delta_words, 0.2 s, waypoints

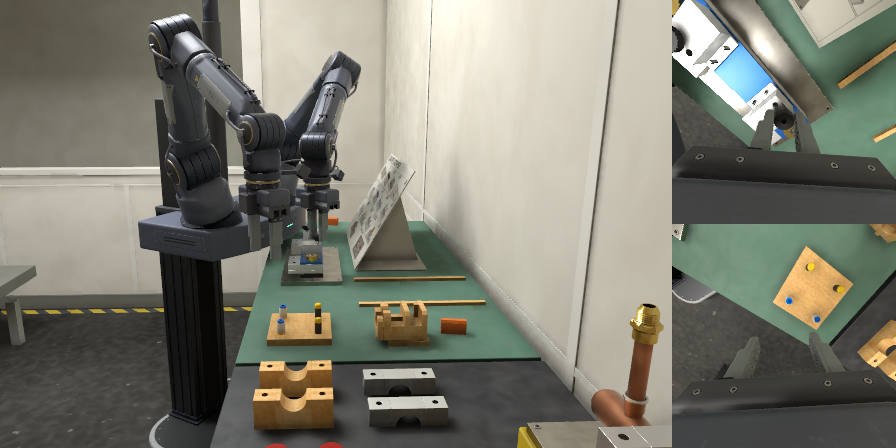R -137 287 978, 0 100 0, 64 0 -77, 62. L -46 343 1290, 1 100 0, 73 0 -68, 24. Base. Camera 449, 0 24 97, 100 0 0

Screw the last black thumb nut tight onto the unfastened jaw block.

R right 0 L left 1 down 5 tipaway 0 close 24 B500500500
